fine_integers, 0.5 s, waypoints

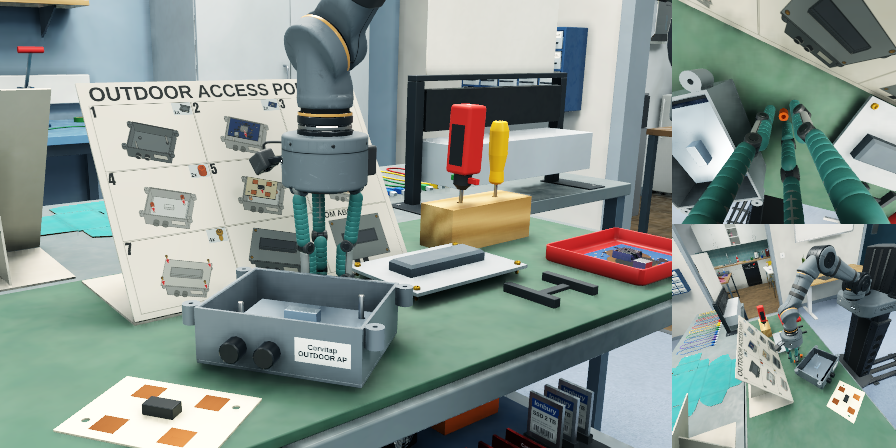R 578 219 27, 1 0 -100, 91 -41 1, 27. Camera -75 696 314, 77 -59 -24, -60 -80 1
57800,21898,2690,26376,16983,89,2722

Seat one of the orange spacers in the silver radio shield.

57800,21905,2701,26317,16956,117,733
